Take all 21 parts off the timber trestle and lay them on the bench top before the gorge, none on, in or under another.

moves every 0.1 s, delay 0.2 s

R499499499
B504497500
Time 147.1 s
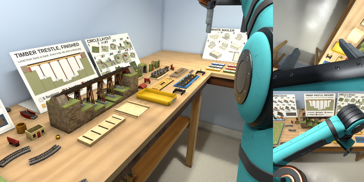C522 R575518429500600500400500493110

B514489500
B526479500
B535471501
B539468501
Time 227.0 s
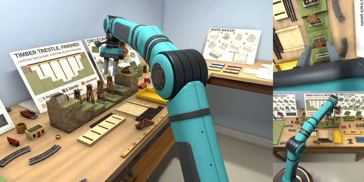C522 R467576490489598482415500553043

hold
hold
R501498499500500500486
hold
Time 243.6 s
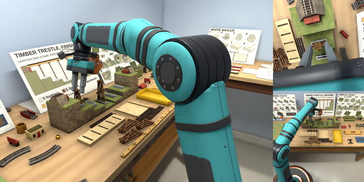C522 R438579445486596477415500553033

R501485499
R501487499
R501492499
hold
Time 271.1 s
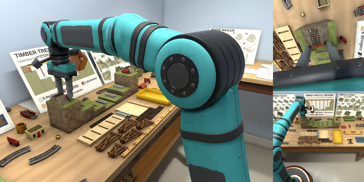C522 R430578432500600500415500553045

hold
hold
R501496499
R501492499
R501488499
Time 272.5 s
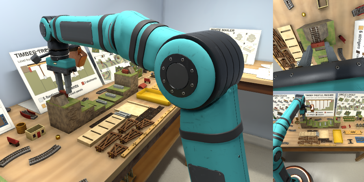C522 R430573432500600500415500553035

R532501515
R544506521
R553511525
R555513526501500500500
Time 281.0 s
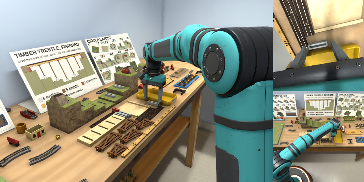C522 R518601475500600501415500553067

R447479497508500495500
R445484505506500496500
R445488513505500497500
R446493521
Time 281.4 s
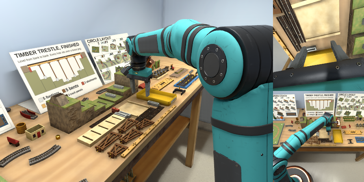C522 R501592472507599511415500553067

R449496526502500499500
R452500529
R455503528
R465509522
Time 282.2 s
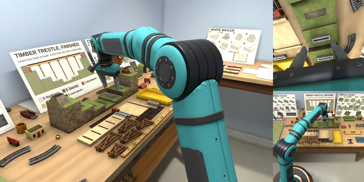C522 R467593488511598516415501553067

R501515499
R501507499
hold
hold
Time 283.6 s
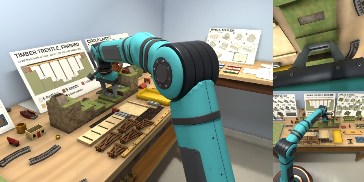C522 R466601489510598516415500553058

hold
hold
hold
R501493499
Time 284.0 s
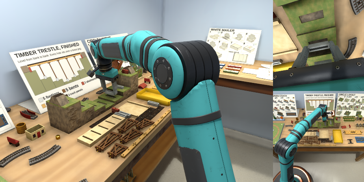C522 R466598489510598516415500553058

R502487498
R508485494
R516487489
R530491481
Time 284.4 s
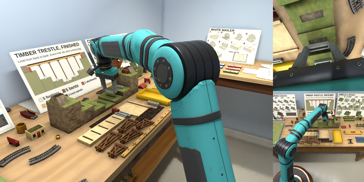C522 R466595489510598516415500553058

R541493475
R550493475
R554491481
R554487496
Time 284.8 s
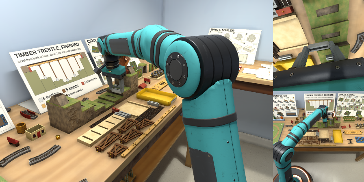C522 R475593483509598516415499553058

R550485509
R541492516500500499500
R533505516
R521524511
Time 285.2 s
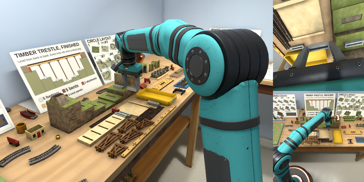C522 R496589481509598516415499553058

R511537505
R504540501
R502534500
R501523499
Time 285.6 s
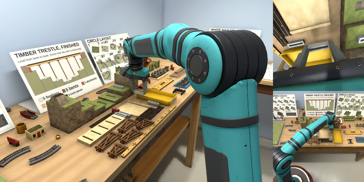C522 R503598485510598516415500553058

R501514499
hold
hold
hold
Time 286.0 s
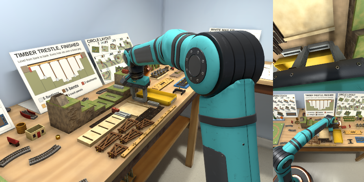C522 R503607486510598516415500553058

hold
hold
R500500499
hold
hold
R501499499
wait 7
R501499499500500500514
R501499499500500500509
hold
hold
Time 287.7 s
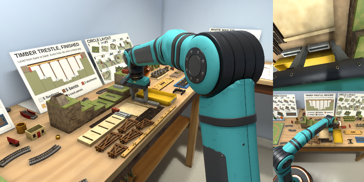C522 R503607485510598516415500553071

R500496499
R500491499
R499483500
R498474501
R494468504501500500500
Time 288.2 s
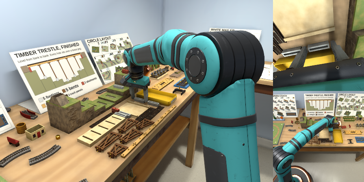C522 R503606485510598516415500553067

R482467512503500499500
R469468520505500497500
R459472527506500496500
R455476529506500496500
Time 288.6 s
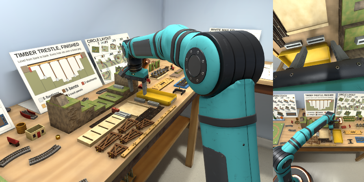C522 R500596487510598518415500553067

R456481528506500496500
R460487526506500497500
R469496520505500498500
R480506514503500498500
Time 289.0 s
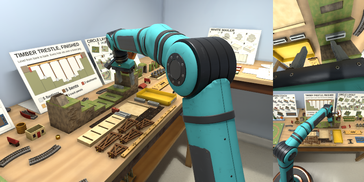C522 R485587498516596524415500553067

R490517506502500499500
R497522502
R500521499
R501514499
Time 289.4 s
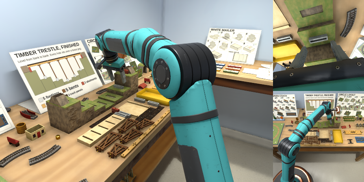C522 R475589504518594529415500553067

R501507499
hold
hold
hold
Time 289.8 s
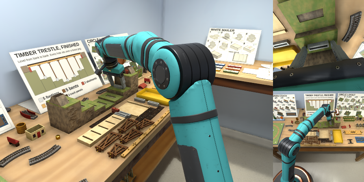C522 R475595504518594529415500553067

R501498499500500500485
hold
hold
hold
R501498499
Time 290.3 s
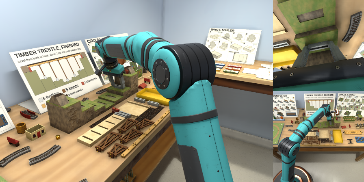C522 R475595503518594529415500553057

R501494499
R501489499
R501487499
R501488499
hold
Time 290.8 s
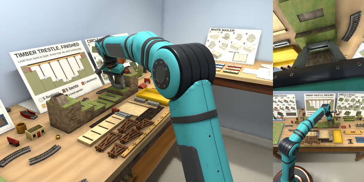C522 R475594503518594529415500553058

hold
hold
R507497494
R515495487
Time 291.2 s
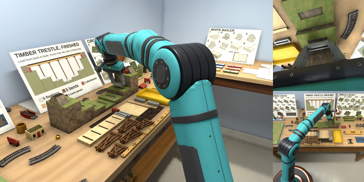C522 R475591503518594529415500553058

R528492475
R538491465
R545495458
R546502457
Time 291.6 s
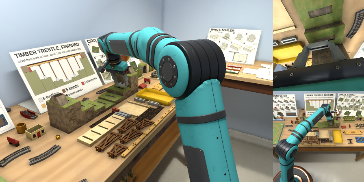C522 R481590498518594529415500553058

R540516463
R531529472
R518536483
R508536492
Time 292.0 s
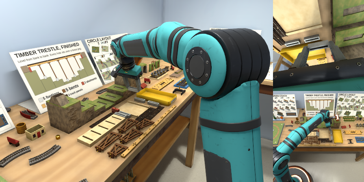C522 R497593484518594529415499553058

R502526498
R501517499
R501507499
hold
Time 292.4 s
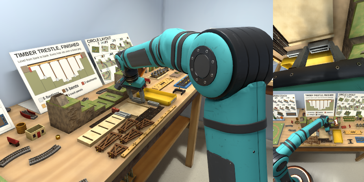C522 R500605481518594529415500553058

hold
R501500499500500501514
R501500499500500501509
hold
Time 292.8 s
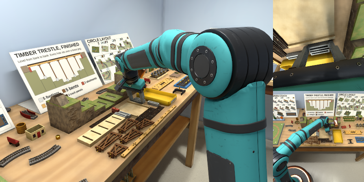C522 R500606481518594529415500553061

R500497500500500500500
hold
R501491499
R501483499
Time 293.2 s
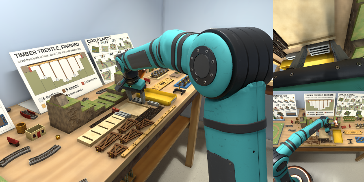C522 R500607481518594529415500553067

R500467501
R498456504499500501500
R494450514496500502500
R489452524494500504478
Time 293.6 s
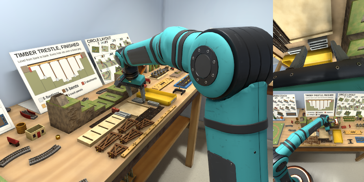C522 R500599482518594529415500553067

R484458535491500505500
R480464541490500507500
R478470545489500507500
R478474546489500508500
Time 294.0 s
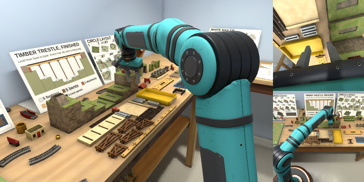C522 R495582491513597521415500553045

R479478544489500507500
R481482540490500507500
R484488532492500505500
R489496523494500504500
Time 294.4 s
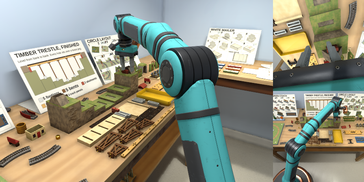C522 R487573507504600507415500553045

R494506513
R498515505
R500516500
R501512499
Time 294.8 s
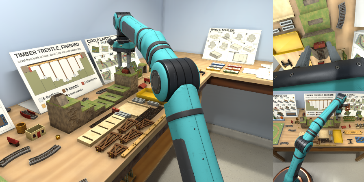C522 R483573515500600500415500553045

R501506500
hold
R501500499
hold
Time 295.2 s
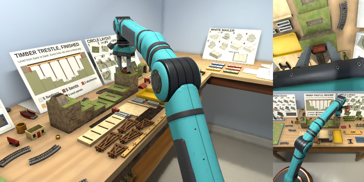C522 R483578516500600500415500553045

hold
R501498499500500501485
hold
hold
hold
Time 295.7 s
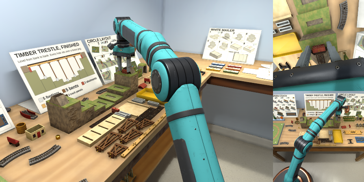C522 R482578516500600500415500553042

R501498499
R501494499
R501490499
R501487499
R501489499
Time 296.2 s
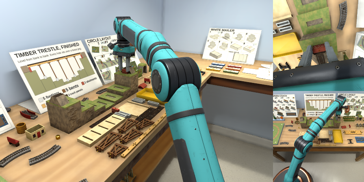C522 R483577516499600500415499553035

R501492499
hold
hold
hold
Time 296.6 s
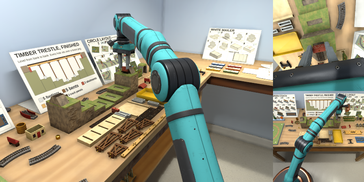C522 R482574516499600500415499553035

R502490498
R503482496
R508473488
R514472478
R523482464
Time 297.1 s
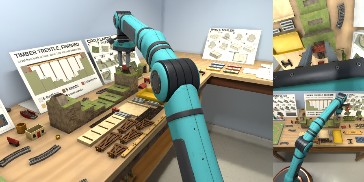C522 R483570515499600500415499553035

R530497454
R533512449
R532521449
R531528452
